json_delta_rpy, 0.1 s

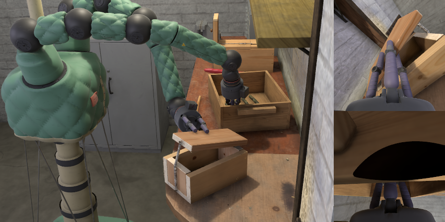R 711 64 47, 4 30 -95, -84 -51 -19, 18. L 630 -314 149, 45 -89 9, -85 -45 -26, 30. Camera 792 -1398 762, -21 87 -44, 98 21 -5

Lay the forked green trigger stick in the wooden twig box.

{"right": {"position": {"x": -0.3, "y": 0.7, "z": -3.3}, "grip": 0.30}, "left": {"rotation": {"roll": -0.2, "pitch": -0.2, "yaw": 0.0}, "grip": 0.66}}
